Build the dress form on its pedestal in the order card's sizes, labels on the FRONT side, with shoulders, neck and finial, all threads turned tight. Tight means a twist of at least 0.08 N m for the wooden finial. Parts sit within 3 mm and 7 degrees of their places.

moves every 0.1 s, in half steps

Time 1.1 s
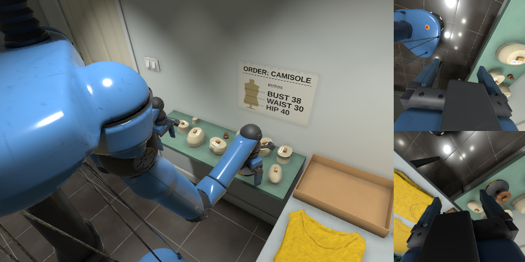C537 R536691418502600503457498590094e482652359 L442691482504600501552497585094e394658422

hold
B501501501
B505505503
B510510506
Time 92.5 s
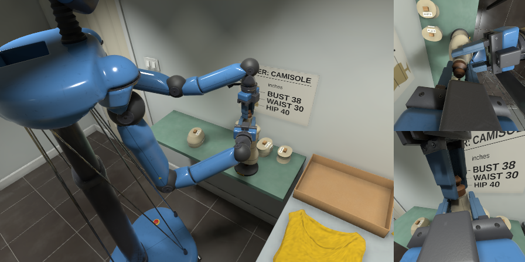C537 R544660478528500596596500472045e451678408 L543655476500600500422500437033e466614486

L503500496500610500500
L501500497498610501500
L501500497498610501500
L501500497500608500500
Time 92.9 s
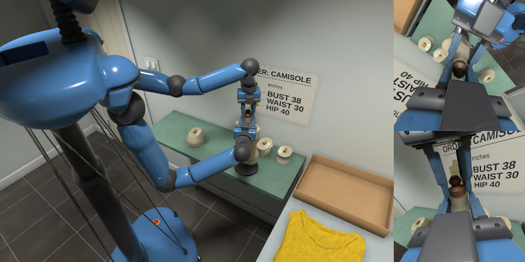C537 R544660478528500596596500472045e451678408 L544655476500600500401500516033e466614486

L501500497500608500500
L500500496500610500500
L500500496500610500500
L499500498500606500510
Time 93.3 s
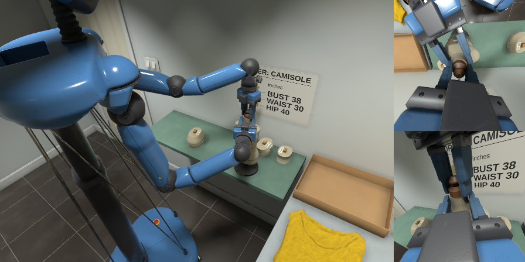C537 R544660478528500596596500472045e451678408 L544655476500600500445500584033e466614486

L499500498498588501509
L499500498500562500500
L499500498500532500500
hold
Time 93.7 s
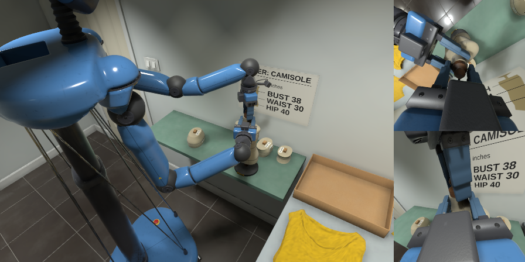C537 R544660479528500596596500472045e451678408 L544655476500600500491500600042e466614486

L500498500500502500500
hold
hold
hold
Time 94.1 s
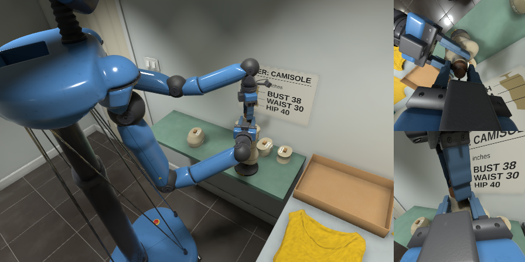C537 R544660479528500596596500472045e451678408 L544655476500600500492500600042e466614486

L498500501500476500500
L498500501500448500500
L500500500500422500500
L500500500500402500500
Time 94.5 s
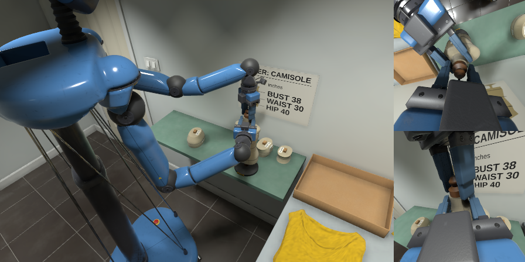C537 R544660479528500596596500472045e451678408 L544655476500600500449500586042e466614486

L500498500500394500500
L500498500500392500500
L500500500500390500500
L500500500500390500500
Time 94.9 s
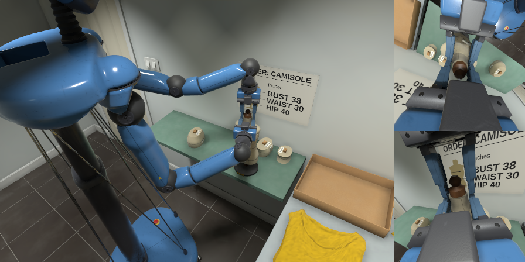C537 R544660479528500596596500472045e451678408 L544655476500600500402500520042e466614486

L498498501500390500500
L498498501500392500500
L500500500500390500500
L500500500500390500500
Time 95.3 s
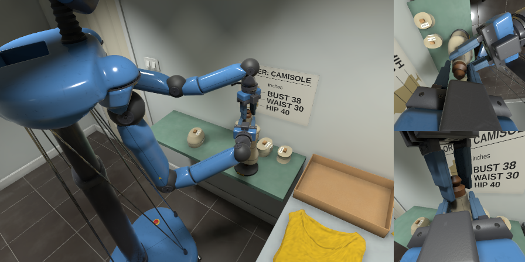C537 R544660479528500596596500472045e451678408 L544655476500600500420500441042e466614486

L500500500500392500500
L500500500500392500500
L500498500500390500500
L498498501500390500500
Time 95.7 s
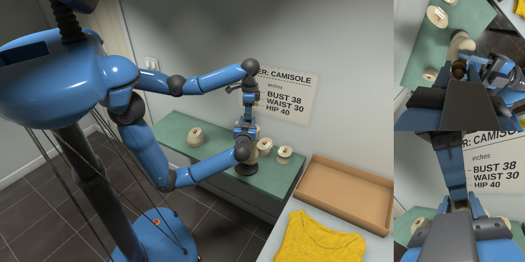C537 R544660479528500596596500472045e451678408 L544655476500600500490500401042e466614486

L498500501500390500500
L500500500499392498500
L500500500499392498500
L500500500500390500500
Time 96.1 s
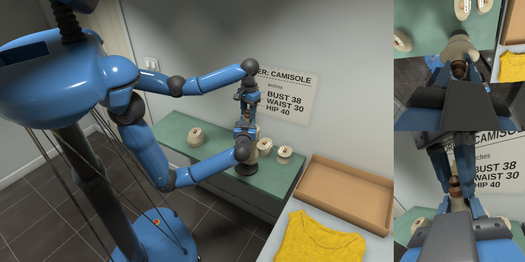C537 R544660479528500596596500472045e451678408 L544655476500600500567500425042e466614486

L500500500500390500500
L500498500500390500500
L498500501500390500500
L500498500500390500500
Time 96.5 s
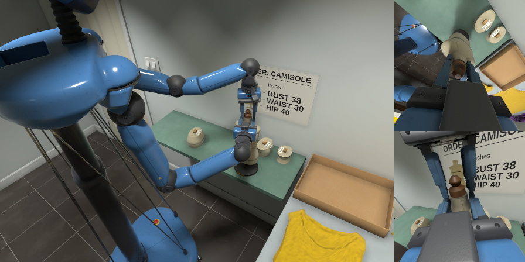C537 R544660479528500596596500472045e451678408 L544655476500600500600500500042e466614486

L500500500500392500500
L500498500499392498500
L497500499499390498500
L498500501500394500478
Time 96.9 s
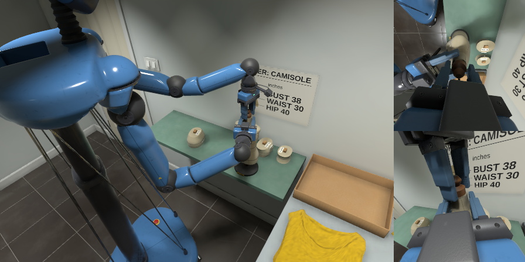C537 R544660479528500596596500472045e451678408 L544655476500600500567500574042e466615486

L500500500500414500500
L500500500500442500500
L500500500500490500500
L500498500500538500500
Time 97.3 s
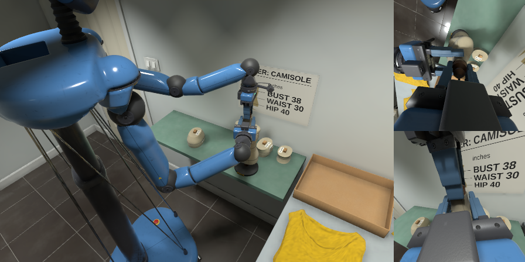C537 R544660479528500596596500472045e451678408 L544655476500600500546500589033e466614486

L500498500500576500500
L500498500500598500500
L500498500500608500500
L500498500500610500500
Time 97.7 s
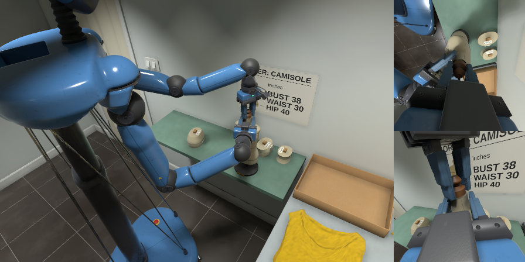C537 R544660479528500596596500472045e451678408 L544655476500600500594500534032e466614486

L500498500500608500500
L500498500500608500500
L500498500500610500500
L500498500500610500500
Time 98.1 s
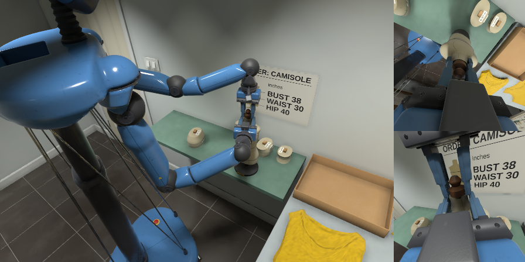C537 R544660479528500596596500472045e451678408 L543655476500600500588500453032e466614486

L502498499500610500500
L502498499500608500500
L502498499500608500500
L502498499499610498500
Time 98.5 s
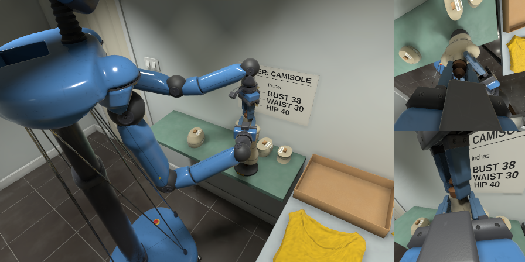C537 R544660478528500596596500472045e451678408 L543655476500600500525500403032e466614486

L502498499499610498500
L502498499500610500500
L502498499500610500500
L502498499500610500500
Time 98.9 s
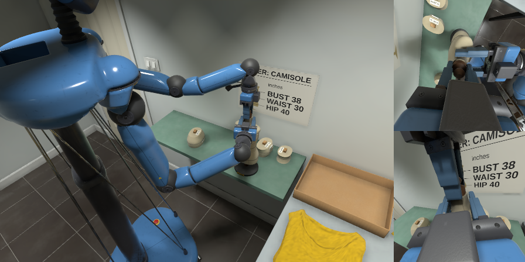C537 R544660478528500596596500472045e451678408 L543655476500600500445500417032e466614486

L502498499500608500500
L501498497500608500500
L501498497499610498500
L501498497500610500500
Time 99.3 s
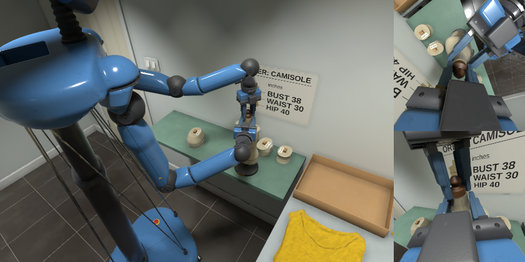C537 R544660478528500596596500472045e451678408 L544655476500600500401500485032e466614486

L501498497500610500500
L499498498500610500500
L499498498500610500500
L499498498500610500500
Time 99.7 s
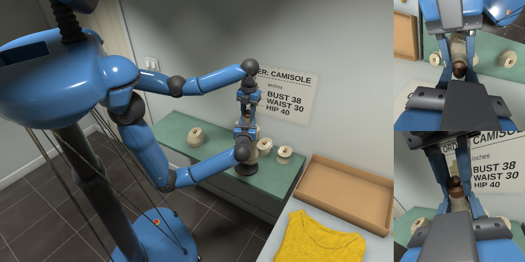C537 R544660478528500596596500472045e451678408 L544655476500600500422500563032e466614486

L499500498498610501500
L499500498498606501510
L499498498500586500500
L499498498500562500500
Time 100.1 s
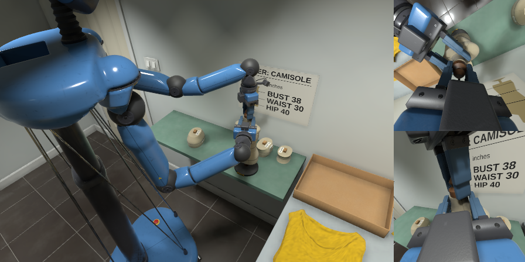C537 R544660478528500596596500472045e451678408 L544655476500600500482500598033e466614486

L499498498500532500500
L500500500500510500500
hold
hold
hold
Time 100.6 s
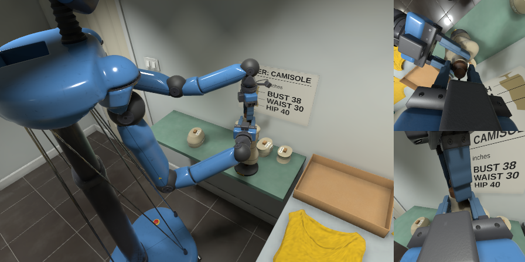C537 R544660478528500596596500472045e451678408 L544655476500600500492500600042e466614486

hold
L498498501500476500500
L500498500500450500500
L500500500500424500500
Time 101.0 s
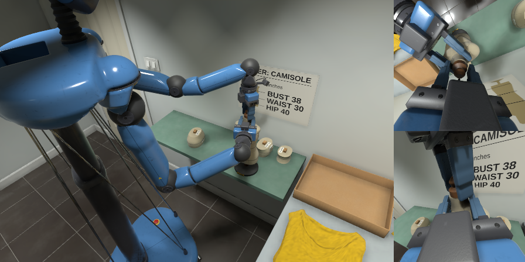C537 R544660478528500596596500472045e451678408 L544655476500600500466500594042e466614486

L500500500500402500500
L500500500500392500500
L500500500500390500500
L498498501500392500500
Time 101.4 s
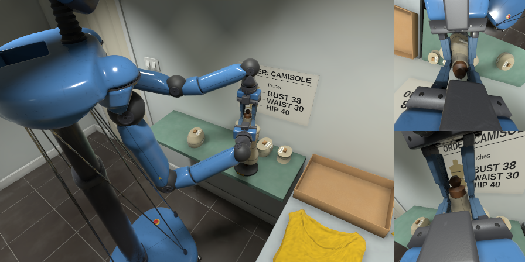C537 R544660478528500596596500472045e451678408 L544655476500600500408500540042e466614486

L498498501500392500500
L500500500500390500500
L500500500500390500500
L500500500500390500500
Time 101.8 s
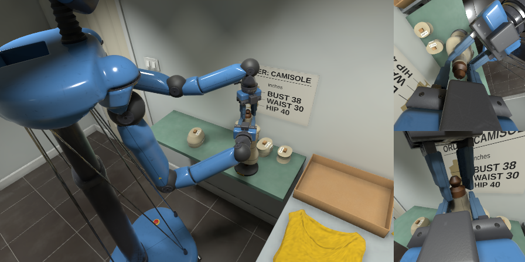C537 R544660478528500596596500472045e451678408 L544655476500600500409500459042e466614486

L500500500500392500500
L500498500500392500500
L498498501500390500500
L498500501500390500500
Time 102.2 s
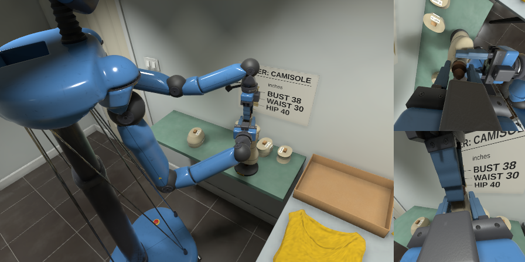C537 R544660478528500596596500472045e451678408 L544655476500600500469500405042e466614486

L500500500500390500500
L500500500500392500500
L500500500500392500500
L500500500500390500500
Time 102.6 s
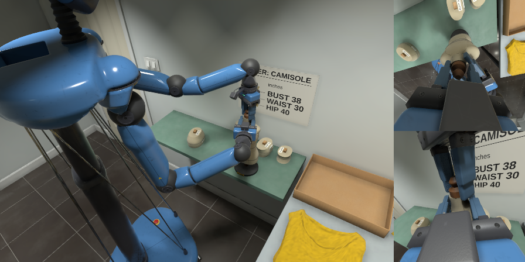C537 R544660478528500596596500472045e451678408 L544655476500600500550500413042e466614486

L500498500499390498500
L498500501499390498500
L498500501500390500500
L500500500500392500500
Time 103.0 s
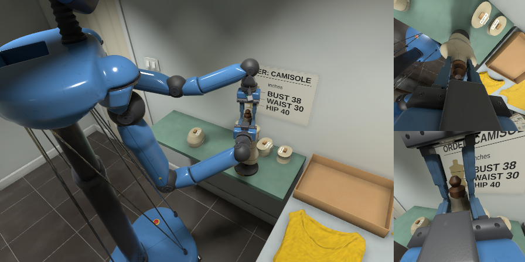C537 R544660479528500596596500472045e451678408 L544655476500600500598500479042e466614486

L500500500500392500500
L500498500500392500500
L500498500500390500500
L500500500500390500500
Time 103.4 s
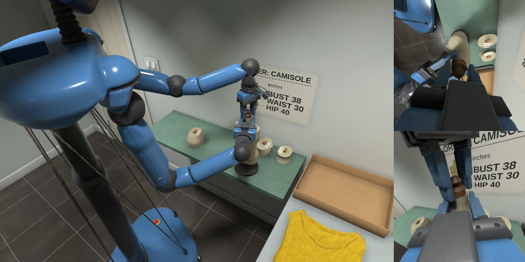C537 R544660478528500596596500472045e451678408 L544655476500600500581500558042e466614486

L500500500500394500478
L500498500500414500500
L500500500500442500500
L500500500500490500500
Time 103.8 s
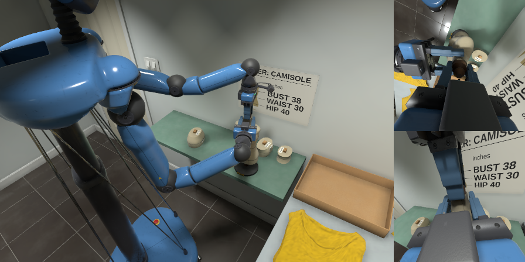C537 R544660478528500596596500472045e451678408 L544655476500600500539500592033e467614486

L498500501500538500500
L498500501500576500500
L500500500500598500500
L500500500500606500500
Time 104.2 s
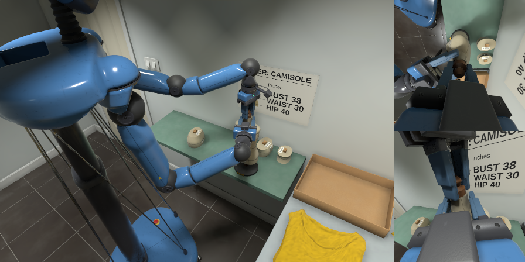C537 R544660479528500596596500472045e451678408 L544655476500600500585500553032e466614486

L500500500500610500500
L501500502500610500500
L501500502499610498500
L501500502499608498500
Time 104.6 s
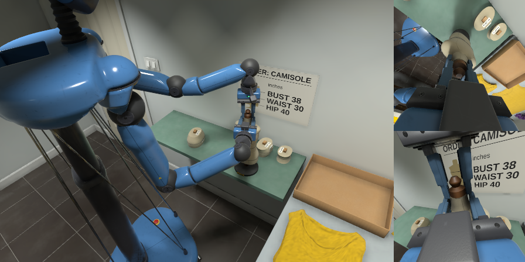C537 R544660479528500596596500472045e451678408 L543655476500600500596500473032e466614486

L503500501500608500500
L503500501500610500500
L503500501500610500500
L503500501500610500500
